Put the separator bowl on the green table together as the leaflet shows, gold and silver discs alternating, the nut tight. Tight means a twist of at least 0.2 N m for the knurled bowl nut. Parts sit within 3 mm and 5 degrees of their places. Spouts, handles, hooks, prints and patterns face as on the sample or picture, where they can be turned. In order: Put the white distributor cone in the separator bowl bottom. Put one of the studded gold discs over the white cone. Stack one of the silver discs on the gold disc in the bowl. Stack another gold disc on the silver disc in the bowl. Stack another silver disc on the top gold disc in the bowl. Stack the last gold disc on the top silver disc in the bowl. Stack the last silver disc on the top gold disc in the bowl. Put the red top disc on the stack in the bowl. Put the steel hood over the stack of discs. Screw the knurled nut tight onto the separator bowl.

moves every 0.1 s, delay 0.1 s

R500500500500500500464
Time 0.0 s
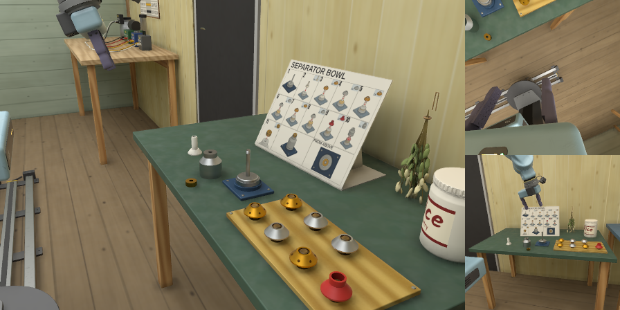C523 R448531423535593489523481405072e368435450

R501503504
R503507510
R506514521501499500500
R508521533502497499500
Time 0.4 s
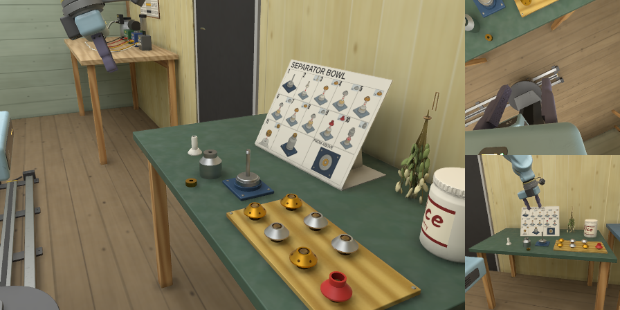C523 R449534427535593490523481405039e370436451

R510527542502495499500
R511529546503494499500
R512530547504494499500
R512530547504494498500
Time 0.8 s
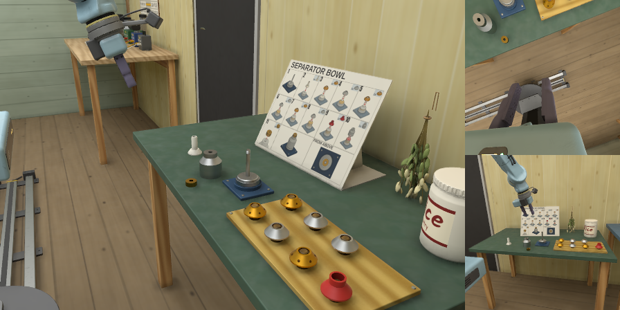C523 R454547447537593497531485406036e380439455

R512530547504493498500
R511530547504493498500
R512530546504494499500
R512530547504494499500
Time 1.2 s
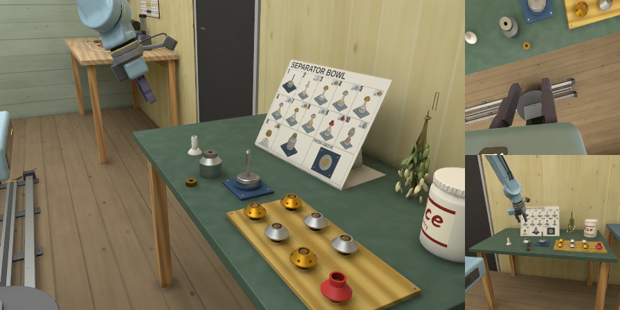C523 R459560467539592506539489409036e392445460

R512529547504493498500
R512529547504493498500
R512529548504494498500
R512529547504494498500
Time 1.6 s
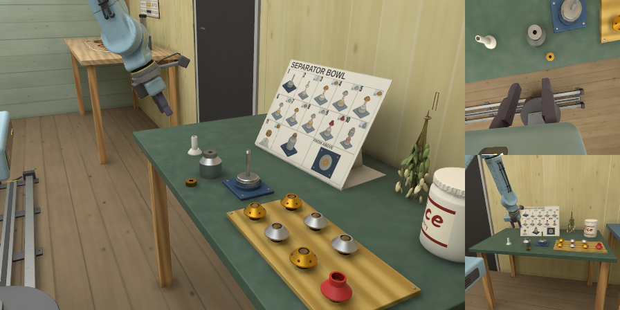C523 R464573488540590515547493412036e405455466

R511529547504493499500
R511529547504493499500
R511529547504493498500
R512528547504494498500
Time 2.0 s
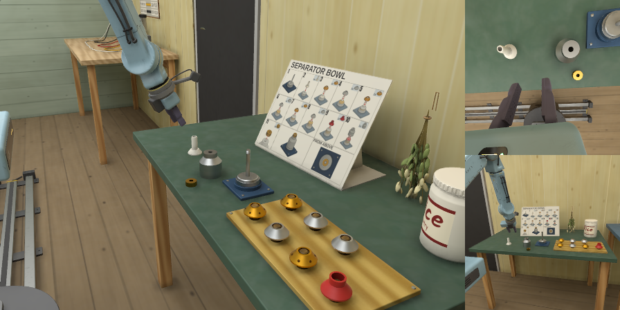C523 R468586508540589524556497417036e416468473

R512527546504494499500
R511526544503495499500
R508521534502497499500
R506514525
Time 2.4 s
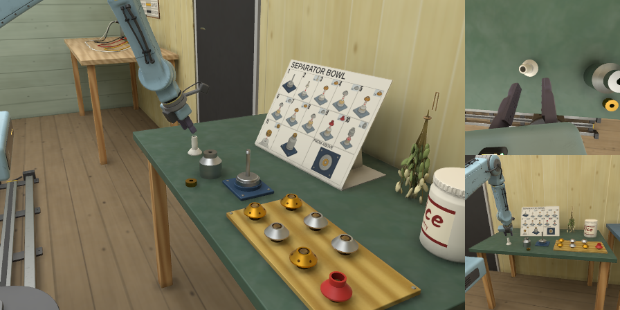C523 R473597527539587530561500421036e423481483

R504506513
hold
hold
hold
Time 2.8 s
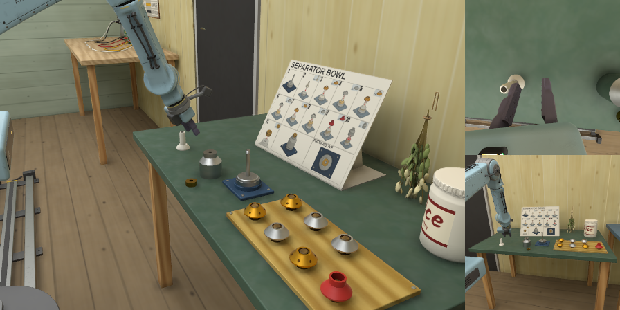C523 R474599530539587531561500421036e424483486

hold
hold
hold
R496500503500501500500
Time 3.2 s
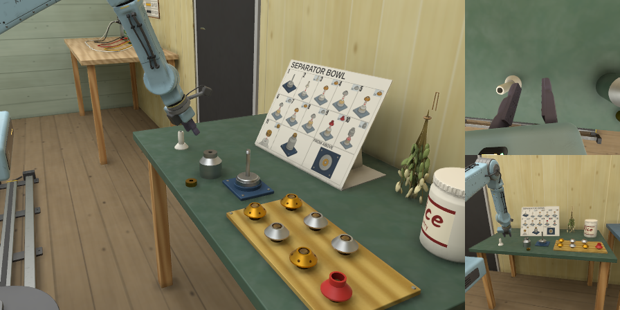C523 R474598530539587531561500421036e424483486

R490499508500502500500
R482497515500505500500
R477496519500508500500
R477499519500508500500
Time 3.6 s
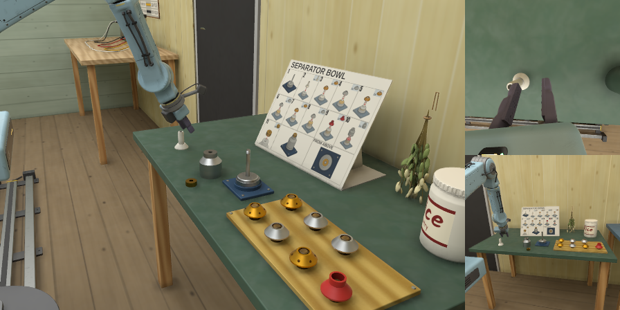C523 R467598536541587528556500417036e418481494

R482502516500506500500e488499521
R491509509e499507510
R499516505500501501500e507514504
R504521505500501500500e510519504
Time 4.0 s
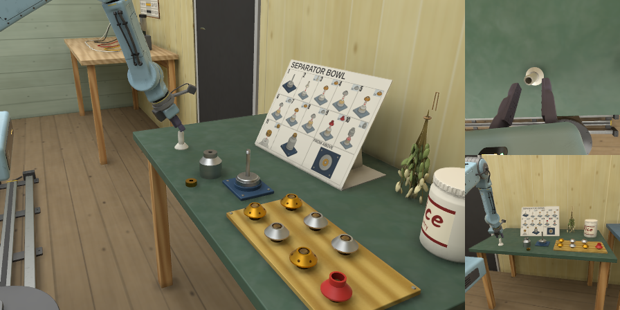C523 R462601540542587525551500414036e417483500

R504522506500500500491
R503517507500500500500
R502510507
R501504505
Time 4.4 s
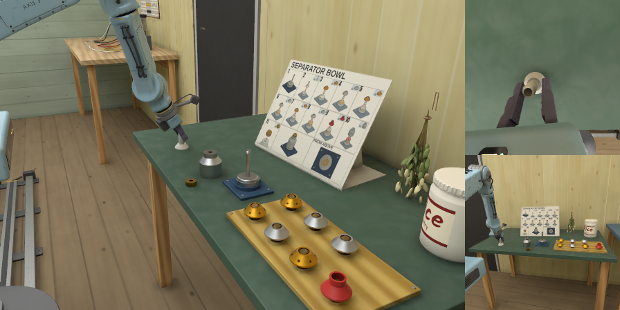C523 R463608543542587525550500414027e420490503

hold
R500500500
R500500500500500500485
hold
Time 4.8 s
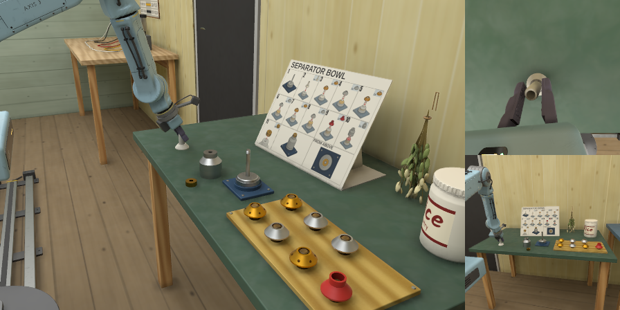C523 R464609544543587525550500414026e419490503

hold
hold
hold
hold
R500500500500500500490
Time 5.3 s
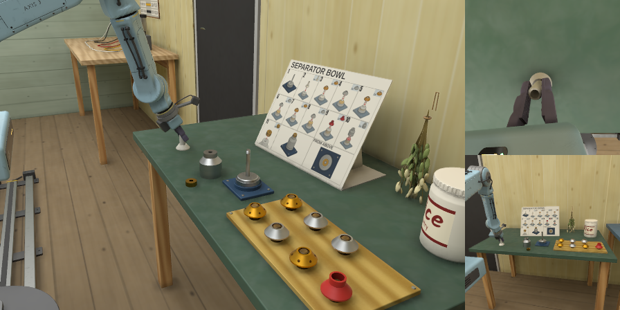C523 R464609544543587525550500414017e420490503

hold
hold
hold
hold
R502495496
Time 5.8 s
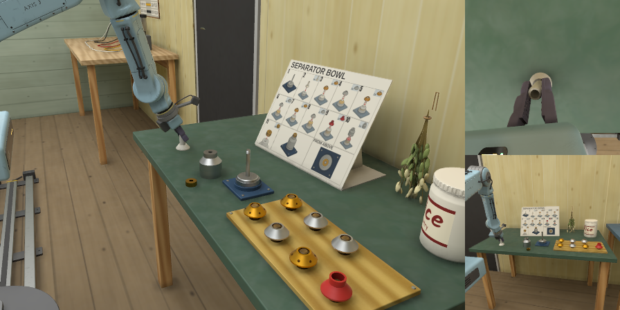C523 R464609544543587525550500414017e420490503

R506489492
R512482483500501500500
R517477474500502500500
R522475466500503500500
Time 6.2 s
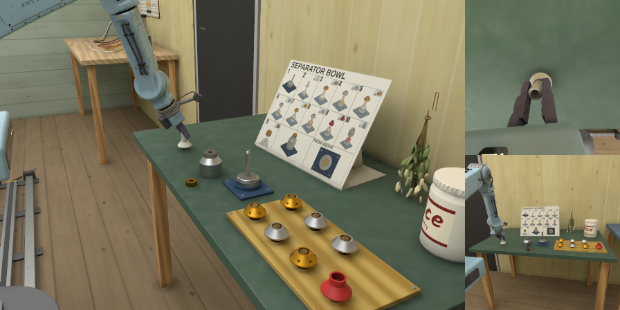C523 R467603538543587524549500413017e420484497

R525477464500505500500
R527478462500506500500
R527480461500506500500
R527481460500506500500
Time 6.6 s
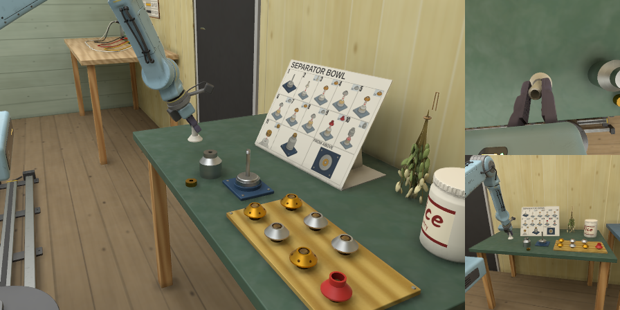C523 R479593522545587521543500410017e420478486

R527483460500506500500
R528483459500506500500
R529485459500506500500
R529486459500506500500
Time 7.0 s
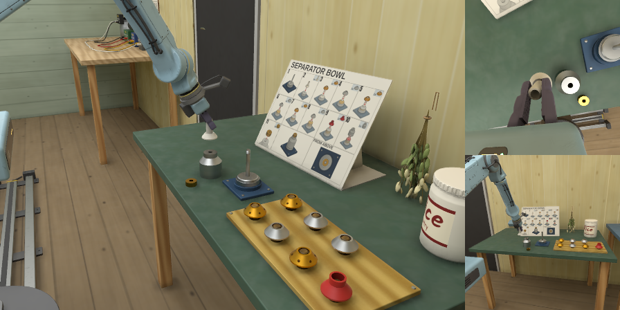C523 R491585505546587517535500406017e421475478

R528488459500506500500
R528489458499506500500
R528491459499506500500e508507485
R527494460500505500500e510509482
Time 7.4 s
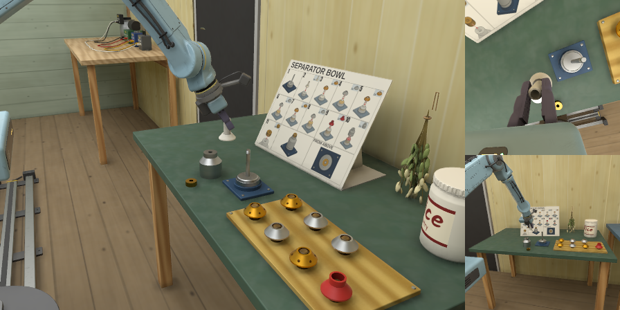C523 R503580487547587513526500403017e423477473

R525498463500504500500e511512483
R518501475e509511487
R511503484500501499500e506508491
R505502493e503504496
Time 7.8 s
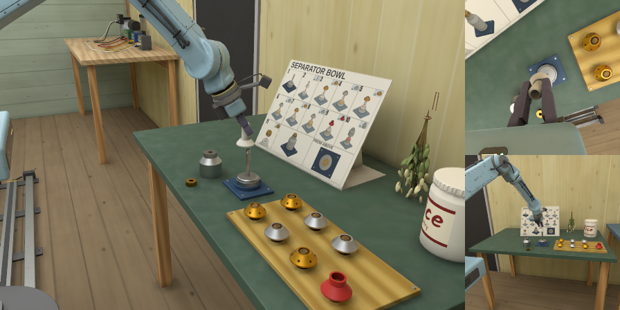C523 R513580473548587510521500402017e427481467

Re501501499
hold
hold
hold
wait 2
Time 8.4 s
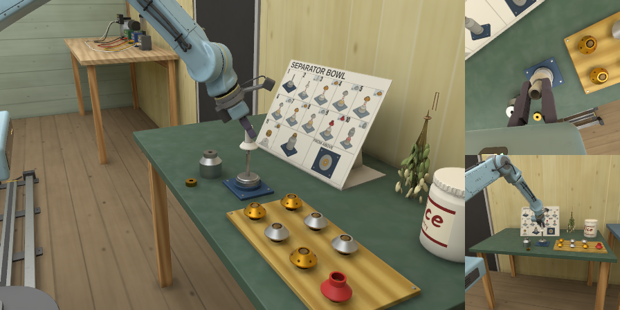C523 R514580472548587510521500402017e427481466

R500505502
R499511503
R499519502
R500525500
R501531500
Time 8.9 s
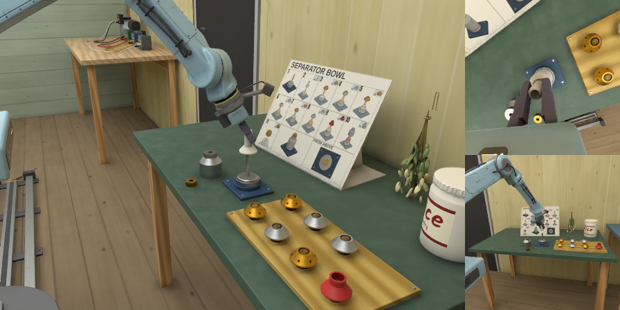C523 R513586473548587510521500402017e430486466

R500534501
R500528500
R500518500500500500513
R500508500
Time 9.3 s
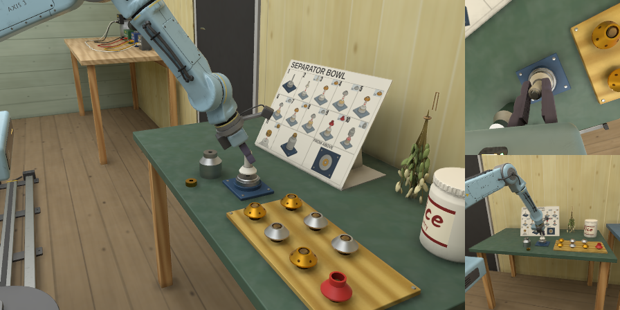C523 R513599473548587510521500402017e434494464

hold
hold
hold
hold
R496498497
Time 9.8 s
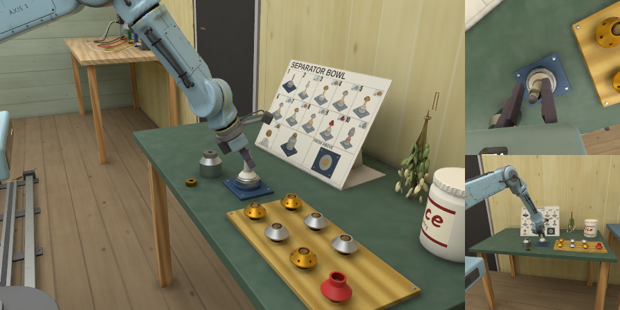C523 R513600473548587510521500402030e434494464

R490495493
R483491485
R478490478500501500533
R481493467501501499500
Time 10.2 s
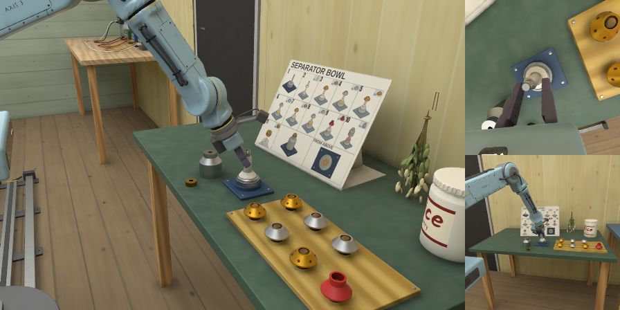C523 R508597468549587510521500402030e431488456

R488496459501501498500
R498501452
R505504453500500498500
R510509452500500497500
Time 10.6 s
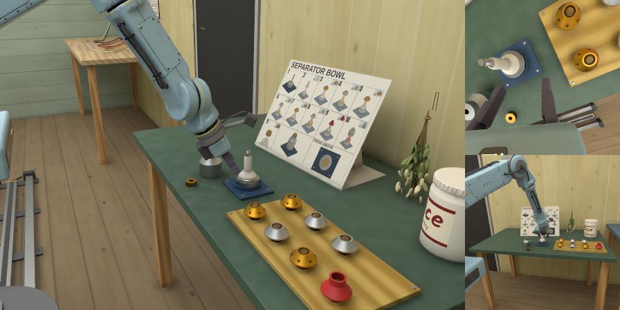C523 R504596451551586510520500402063e429488436

R512511453501501497500
R514514458501501498500
R514515464
R510514476500500499500
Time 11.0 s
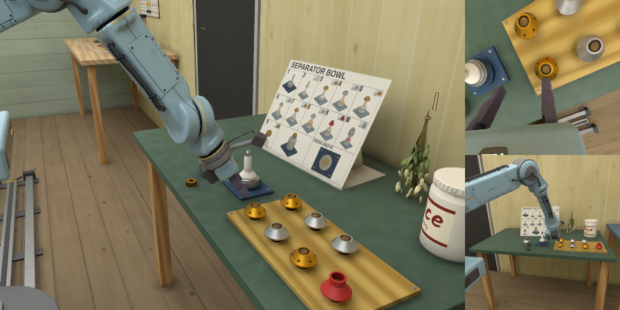C523 R510601431554584511519501402063e429497422

R505511487
R502507495
hold
hold
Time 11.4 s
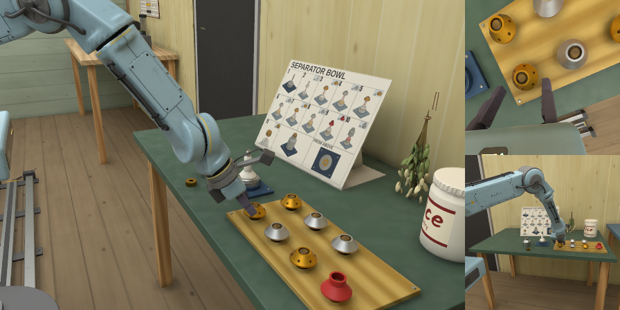C523 R512606426555583511519500402063e430502419

hold
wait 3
R501504500
R502507501
R505509503
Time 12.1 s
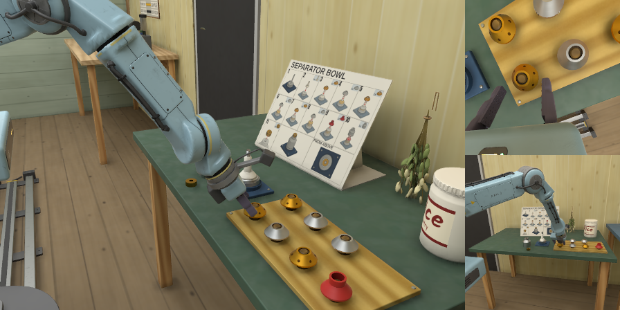C523 R512607426555583511519500402063e430503419

R507507505
R507505507
R506502506
R504500503
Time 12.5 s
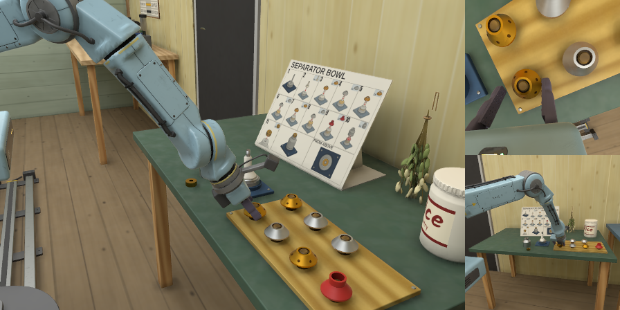C523 R515609429555583511519500402063e432506423

hold
R500500500
R500500500500500499478
hold
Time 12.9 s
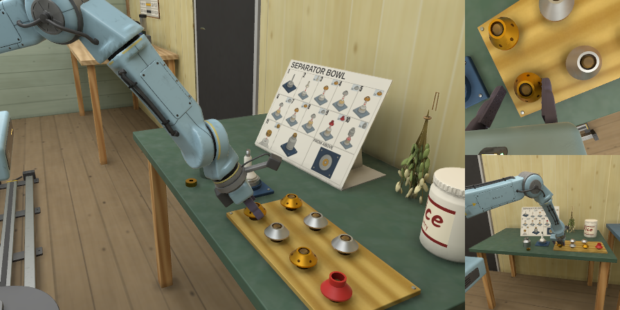C523 R516609429555583511519500402063e433506423

hold
hold
hold
hold
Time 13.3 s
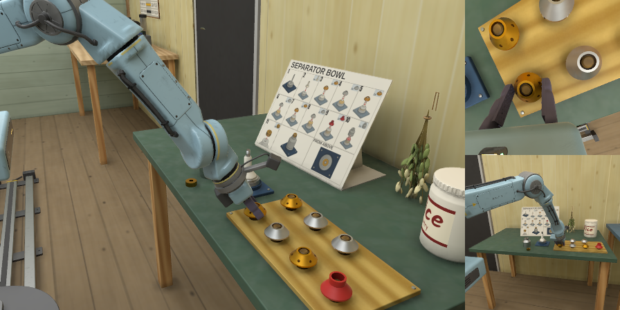C523 R516609429555583511519500402047e432506422

hold
R500500500500500500490
hold
hold
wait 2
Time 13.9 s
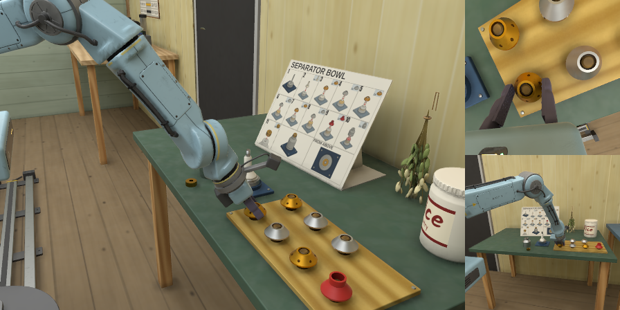C523 R516609429555583511519500402046e432506422

R500494501
R500486502
R499474506
R499465512
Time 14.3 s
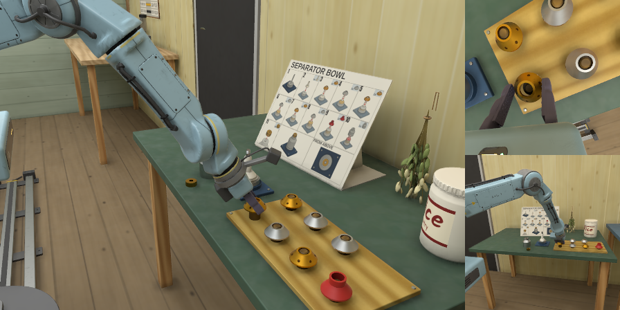C523 R516603431555583511519500402046e431501424

R499460521
R498463530
R498470538e494472532
R498476544
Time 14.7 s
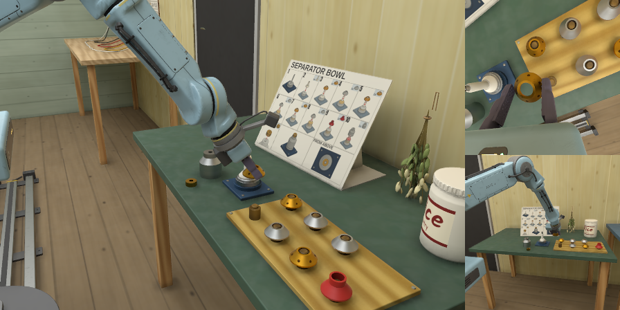C523 R515587443555583511519500402046e429487436

R497485547
R497493549
R498503544
R498510535
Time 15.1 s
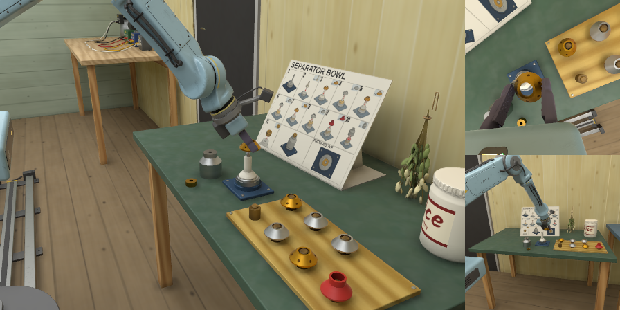C523 R514584463555583510519500402046e429483452

R499514523
R500512510
R500508503501500500500
hold
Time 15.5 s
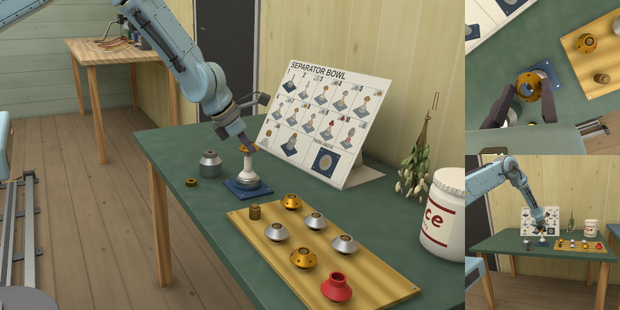C523 R513589469555583511519500402046e430486456

hold
hold
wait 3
R500506500
R500512500
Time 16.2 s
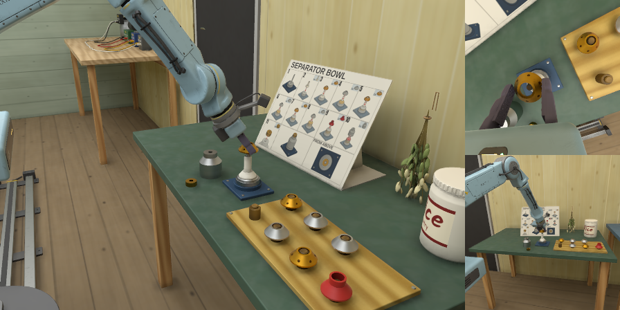C523 R513590469555583511519501402046e431487456

R500518499
R500522499
R500525500
R500525501
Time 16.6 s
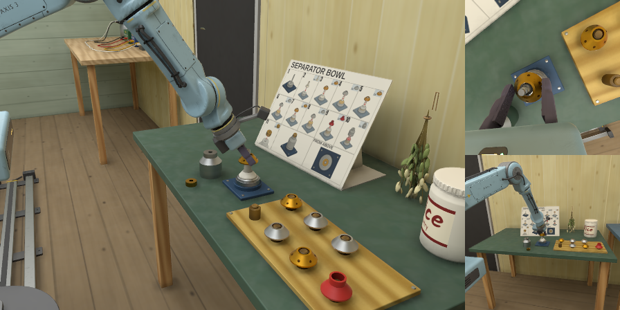C523 R513599469555583511519501402046e434493453

R500521500
R500515499499500500512
R499508500
R500502501500500500500
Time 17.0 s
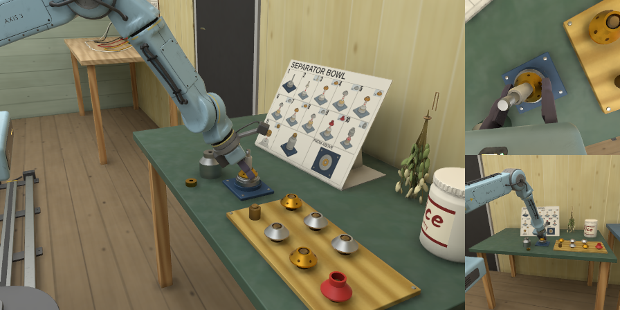C523 R513606469555583510519500402054e436499453

hold
hold
hold
R499494498
R499485497
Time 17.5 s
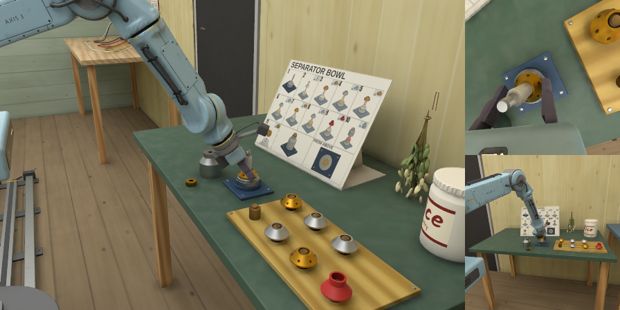C523 R513606469555583510519500402058e436498452

R497472497
R494462499
R492457500
R490460501
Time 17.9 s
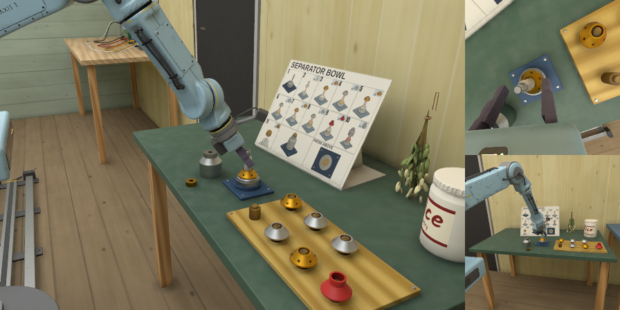C523 R511592468555583510519500402058e430485454

R489472500
R490485499
R494495499
hold
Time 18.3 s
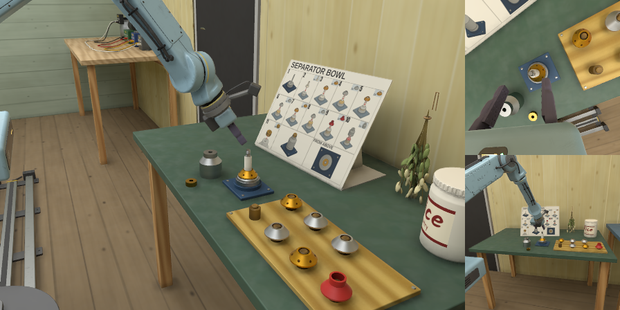C523 R507582468555583510519500402058e425477454

hold
hold
B500497500
B500488500
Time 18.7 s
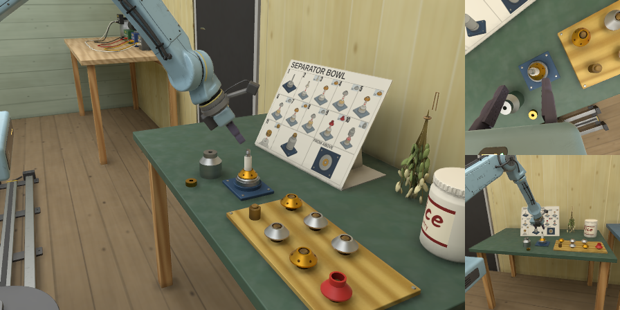C523 R507582468555583510519500402058e426477454

B500475500
B500462500
B500452500
B500445500
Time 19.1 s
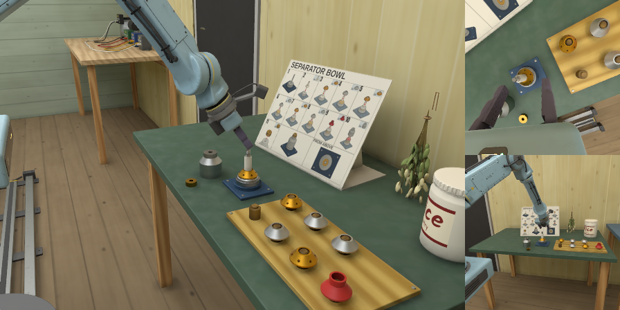C523 R513582454555583510519500402058e432477441

B500440500
B500439499
B500441499
B500445500
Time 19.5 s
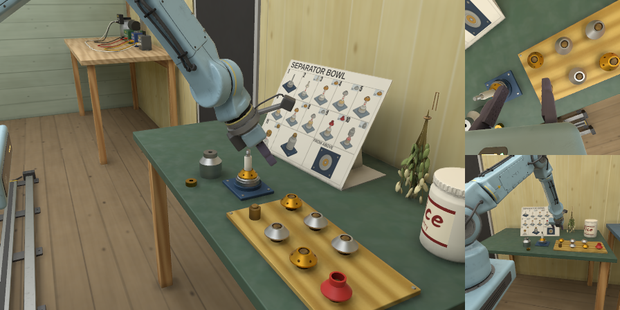C523 R525582430555583510518500402058e443477417

B500452500
B500463500
B500475500
B500489500
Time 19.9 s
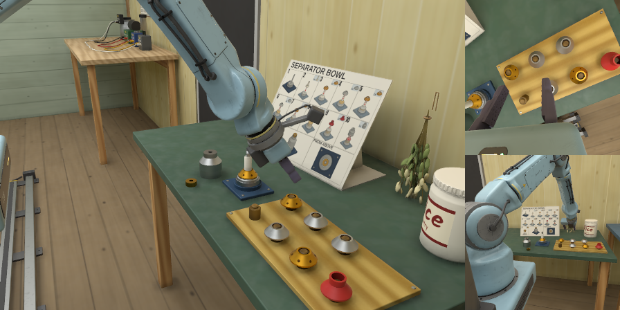C523 R532582415555583510518500402058e451477401

hold
hold
hold
hold
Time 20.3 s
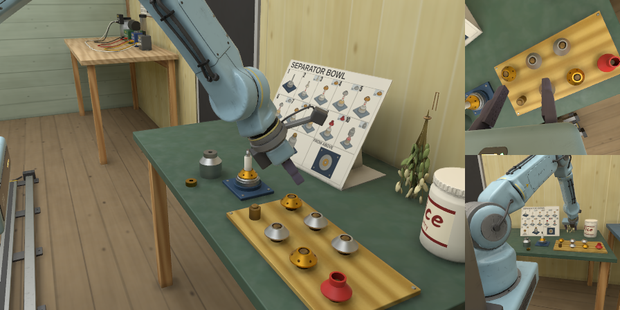C523 R532582415555583510518500402058e451477401

R503504497500500500505
R508509493
R515517486
R522524481
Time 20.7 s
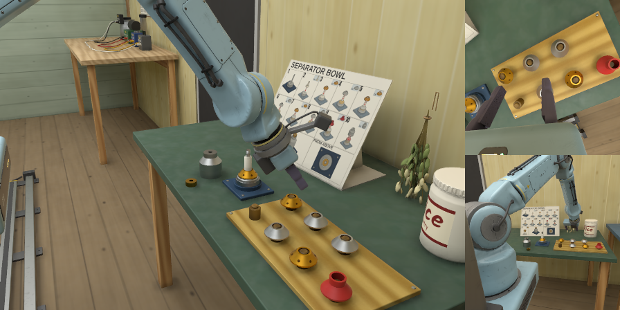C523 R536586412555583510518500402063e454482399

R526530476
R527531475500500499500
R526530476
R524527479
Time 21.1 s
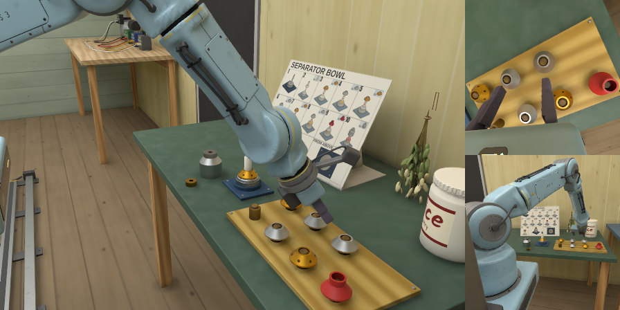C523 R547599401555583510518500402063e461498394

R517520485
R510512490
R505505496
hold
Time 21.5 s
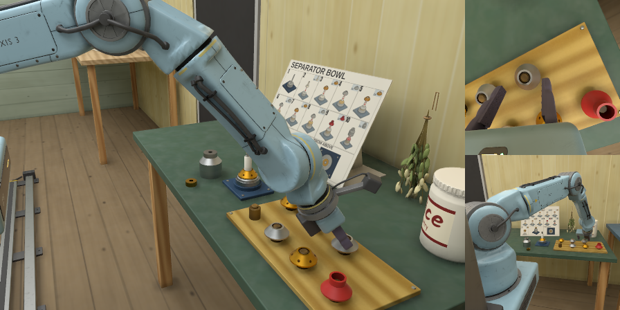C523 R553605397555583510518500402063e463508392

hold
hold
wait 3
R501504499
R502508499
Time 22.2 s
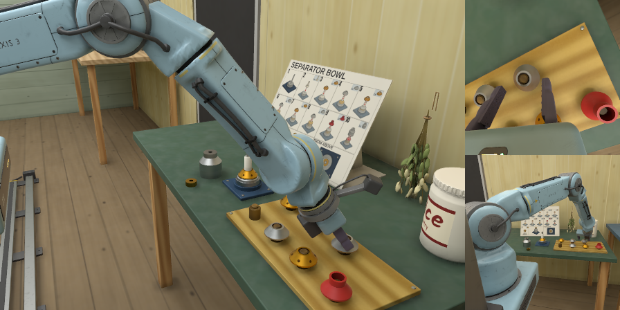C523 R553606397556582510518500402063e464508392

R504510501
R506509504
R507506507
R507502507
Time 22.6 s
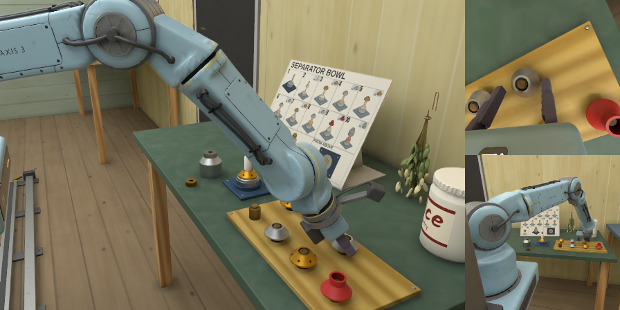C523 R555609398556583510518500402063e465513394

hold
hold
hold
R500500500501499499477
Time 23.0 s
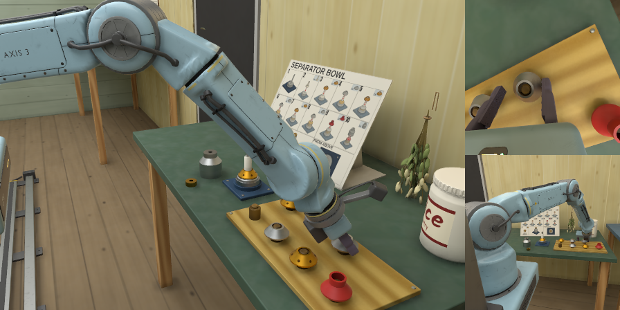C523 R556609399556582510518500402063e465514396

hold
R500500499500500500500
hold
hold
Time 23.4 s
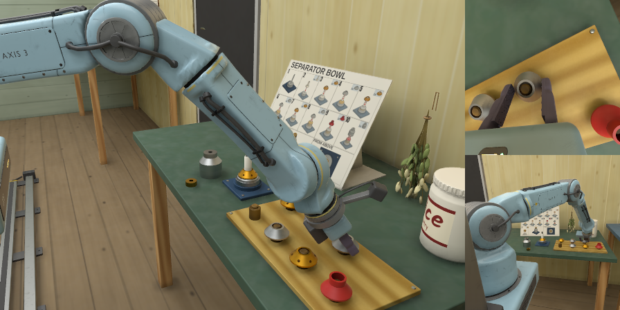C523 R556609399556582511519500402047e465514395

hold
hold
R500500500500500500490
hold
hold
